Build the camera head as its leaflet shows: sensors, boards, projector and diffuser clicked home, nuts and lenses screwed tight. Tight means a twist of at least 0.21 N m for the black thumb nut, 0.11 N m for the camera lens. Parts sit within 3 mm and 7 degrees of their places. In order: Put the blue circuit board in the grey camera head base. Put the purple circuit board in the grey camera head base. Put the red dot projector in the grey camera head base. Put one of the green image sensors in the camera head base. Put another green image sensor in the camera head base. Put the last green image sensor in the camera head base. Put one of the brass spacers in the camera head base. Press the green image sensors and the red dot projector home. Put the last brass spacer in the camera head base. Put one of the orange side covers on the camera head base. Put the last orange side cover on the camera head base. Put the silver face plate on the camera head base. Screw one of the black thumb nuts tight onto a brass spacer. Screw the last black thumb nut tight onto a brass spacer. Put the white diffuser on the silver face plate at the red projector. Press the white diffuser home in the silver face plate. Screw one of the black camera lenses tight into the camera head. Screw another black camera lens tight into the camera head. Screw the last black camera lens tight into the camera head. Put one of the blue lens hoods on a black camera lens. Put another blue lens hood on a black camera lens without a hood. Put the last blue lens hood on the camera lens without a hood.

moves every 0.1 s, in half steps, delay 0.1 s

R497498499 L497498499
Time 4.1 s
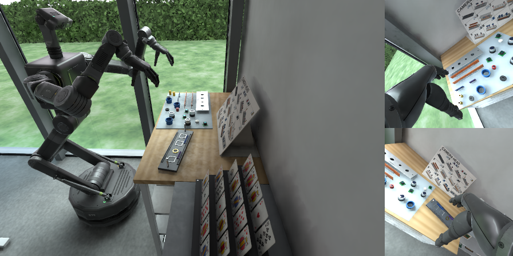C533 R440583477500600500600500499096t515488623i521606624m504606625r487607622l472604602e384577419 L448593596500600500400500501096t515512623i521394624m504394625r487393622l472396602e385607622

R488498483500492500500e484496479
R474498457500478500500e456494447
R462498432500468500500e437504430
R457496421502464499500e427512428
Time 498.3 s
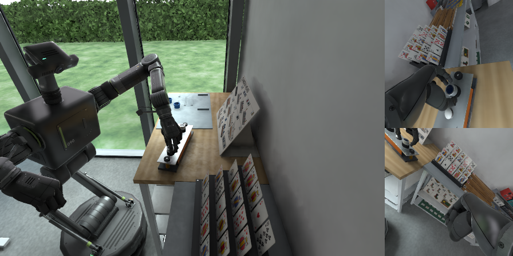C533 R397620338500600501600500499000t521544580i517548625m506543574r490540566l478539559e309602305 L469640425500600500441500581038t515480624i524427625m506427625r490460566l479461559e444575521

L503496501499444498500
Le509510487
hold
hold
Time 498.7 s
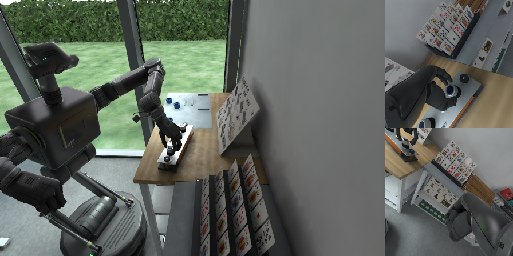C533 R398620338500600501600500499000t521544580i517548625m506543574r490540566l478539559e309603305 L470640424501600500419500559038t515480624i524427625m506427625r490460566l479461560e447578518

hold
L499498503498504501500t500495500i500506500m500505500
L499500503498508501500t500489500i500511500m500511500
L499500503500514500500t500495499i500502499m500502499
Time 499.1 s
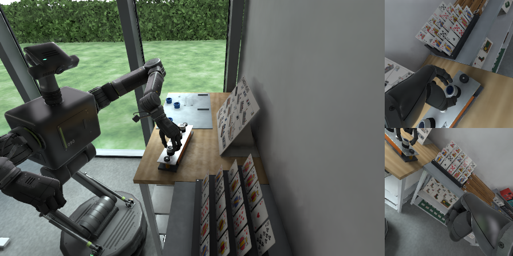C533 R398620338500600501600500499000t521544580i517548625m506543574r490540566l478539559e309603305 L470640424500600500421500561029t515476624i524432626m506432625r490460566l479461560e447579519

L499498503500520500500t501486496i499504498m500504497r500500498l500500498
L501498502500530500500t502473490i498510496m500509495r500500497
L501498502500544500500t503467487i498515496m500514495r500500497l500500497
L503498501500562500500r500500497
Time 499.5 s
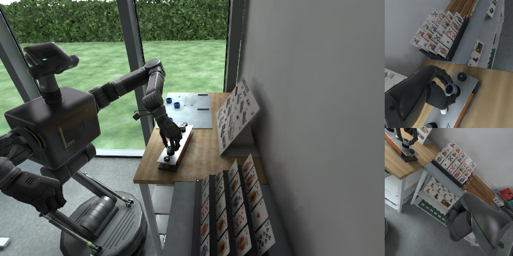C533 R398620338500600500600500499000t521544580i517548625m506543574r490540566l478539559e309603305 L469640425500600500435500576024t516472623i523434624m506433624r490460563l479461557e446581522

L503498501500576500500t503467487i498516495m499515495r500500497l501499498
L502498499498582501500r500500497l501499498
L502498499498584501500r500500497l501499498e514552496
L502498499498586501500t502467486l500500498e521568484
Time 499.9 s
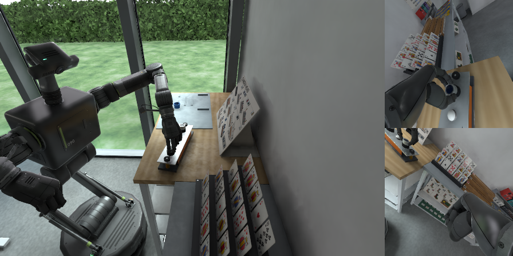C533 R398620338500600500600500499000t521544580i517548625m506543574r490540566l478539559e309602305 L469640425500600501483499598023t517473624i523434625m505434624r490460560l479460554e447588524

L502498499500594500500t501467487r500499497l500500498
L500498500500600500500
L500498500498602501500t500468487i498514495m500513494l500499498
L500498500498602501500
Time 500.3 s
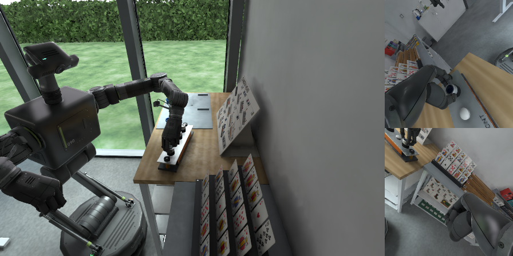C533 R398620338500600500600500499000t521544580i517548625m506543574r490540566l478539559e309602305 L469640425500600501547499589023t517472624i523434625m505434624r490459557l479459552e452598514

L500498500498602501500t500470488i498514496m500513495r500499499e527508409
L499498498500598500500
L499498498500586500500e515488416
L499498498500574500500t498470488r499499499
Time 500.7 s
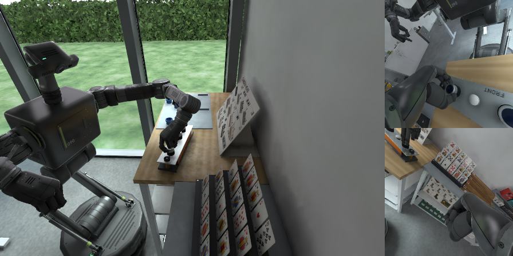C533 R398620338500600500600500499000t521544580i517548625m506543574r490540566l478539559e309602305 L470640425500600500591500542023t519472624i523433625m505434624r490458557l478459551e456599498

L498498501500568500500
L498498501500568500500t496471489i499515495m501512495e503492435
L498498501502568499500t495472489e499476439
L498498501502560499500t493472489e496466447
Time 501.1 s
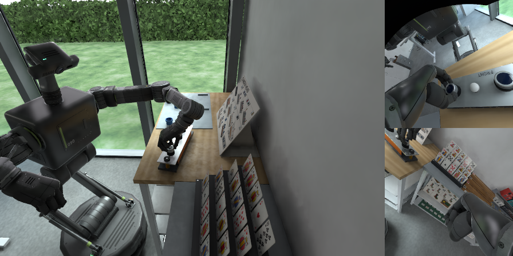C533 R398620338500600501600500499000t521544580i517548625m506543574r490540566l478539559e309602305 L470640424500600499600500498023t523471624i523432625m505435624r489458556l478459551e457596485

L497498503502538499500t489473489m500510496
Lt488472489
hold
L499498503t486472488m501511495
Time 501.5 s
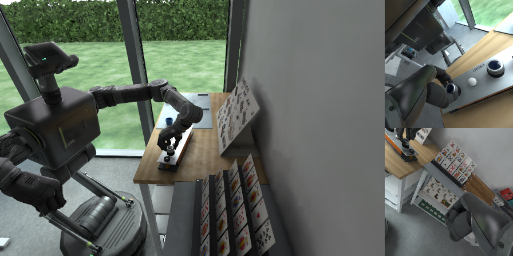C533 R398620338500600500600500499000t521544580i517548625m506543574r490540566l478539559e309602305 L470640424500600500598500482022t523471624i524433625m504435624r489458556l478459551e456594482

Lt492475491i499514496m501510496
Lt495489497i499506498m501505498
Lt500501500i499500500m500499500
Li500499500
Lt499501500i500498500m500498500
Lt499502500i500498500m500498500
